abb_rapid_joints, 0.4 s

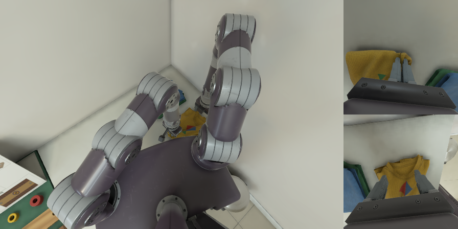R joints 30 37 35 115 6 -6 -148, 286 -321 90, -1 -1 -100, -92 -39 1, 72. L joints -58 71 -4 106 -1 5 -8, 263 -133 32, 1 -1 -100, 92 40 0, 8. Torso joints 819. Base. Camera -1 -25 873, 40 -16 -90, -37 -93 0
T_ROB_R: MoveAbsJ [29.7,36.7,35.0,114.7,5.5,-6.2,-147.9], vmax, fine, tool0;
T_ROB_R: g_MoveTo 72.3;
T_ROB_L: MoveAbsJ [-57.9,71.4,-3.6,105.9,-1.0,5.4,-7.8], vmax, fine, tool0;
T_ROB_L: g_MoveTo 7.5;
Set_torso [819.4];
Set_base [0.0,0.0,0.0];

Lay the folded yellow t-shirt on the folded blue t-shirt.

T_ROB_R: MoveAbsJ [27.1,37.0,34.5,112.5,2.4,-3.6,-143.5], vmax, fine, tool0;
T_ROB_L: MoveAbsJ [-57.9,71.4,-3.6,105.9,-0.8,5.4,-7.9], vmax, fine, tool0;
T_ROB_L: g_MoveTo 7.4;
Set_base [0.1,-0.1,0.0];
